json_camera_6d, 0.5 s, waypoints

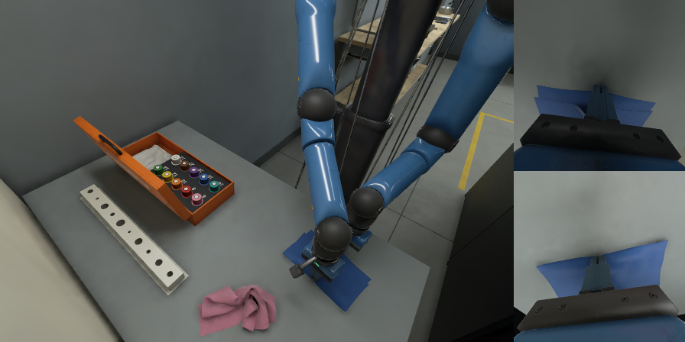R 167 293 701, 0 70 71, -66 -53 53, 2. L 259 240 762, -5 73 68, 66 53 -52, 2. Base. Camera 701, 4 -73 -69
{"right": {"position": [0.167, 0.293, 0.701], "rotation": [-0.751, 0.475, -0.459, -0.661, -0.534, 0.527], "gripper": 0.002}, "left": {"position": [0.259, 0.240, 0.762], "rotation": [0.747, -0.427, 0.509, 0.663, 0.535, -0.524], "gripper": 0.002}, "base": [0.000, 0.000, 0.000]}

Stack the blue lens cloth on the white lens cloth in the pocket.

{"right": {"position": [0.168, 0.287, 0.696], "rotation": [-0.750, 0.477, -0.458, -0.661, -0.537, 0.524], "gripper": 0.000}, "left": {"position": [0.260, 0.236, 0.757], "rotation": [0.748, -0.431, 0.505, 0.662, 0.536, -0.523], "gripper": 0.000}, "base": [0.000, 0.000, 0.000]}
